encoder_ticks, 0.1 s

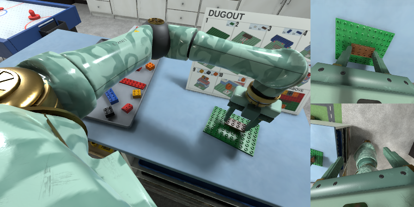R joints 158 75 -99 129 -112 148 -141, 339 -323 296, 0 0 -100, -63 -78 0, 110. L joints 100 22 -89 90 118 -108 120, 553 72 44, 0 0 -100, 30 -95 0, 57. Torso joints 180. Base. Head 50 51. Camera 190 58 445, 41 48 -78, 76 -65 0
3843,2906,925,3514,770,3730,448,110,3182,2294,1037,3074,3391,824,3418,57,180,0,0,2048,2613,2630

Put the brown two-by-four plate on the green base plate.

3843,2905,925,3514,770,3730,448,110,3171,2298,1037,3077,3378,831,3409,46,180,0,0,2048,2612,2630
